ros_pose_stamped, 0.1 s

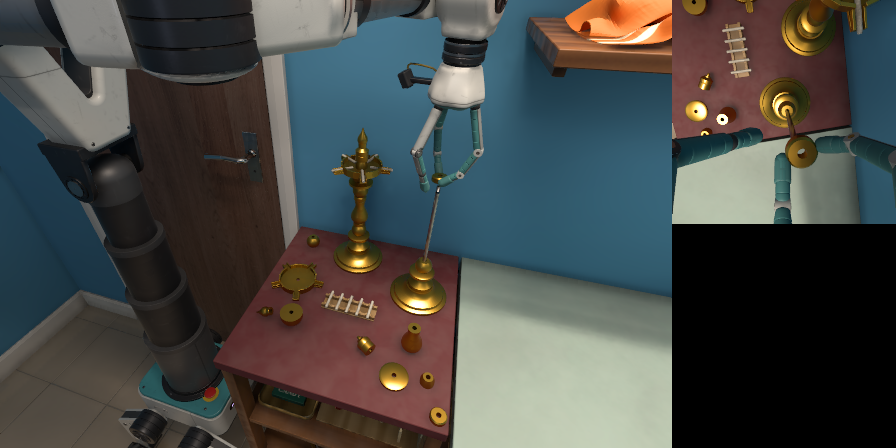R 627 142 318, -1 4 -100, 64 77 2, 34, tips 0 -30 200, 22 27 199, -6 2 196. Camera 619 -445 638, -24 76 -60, 95 30 -1
pose: {position: {x: 0.6275, y: 0.1416, z: 0.3175}, orientation: {x: -0.339, y: -0.941, z: -0.016, w: 0.009}}
gripper: {position: 0.0344}
thumb: {thumb_x: 0.0000, thumb_y: -0.0296, thumb_z: 0.1998}
index: {index_x: 0.0222, index_y: 0.0265, index_z: 0.1991}
middle: {middle_x: -0.0062, middle_y: 0.0022, middle_z: 0.1961}

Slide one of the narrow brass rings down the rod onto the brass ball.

pose: {position: {x: 0.6279, y: 0.1384, z: 0.3111}, orientation: {x: -0.336, y: -0.941, z: -0.035, w: 0.026}}
gripper: {position: 0.0196}
index: {index_x: 0.0105, index_y: 0.0182, index_z: 0.1958}
middle: {middle_x: 0.0030, middle_y: 0.0066, middle_z: 0.1938}
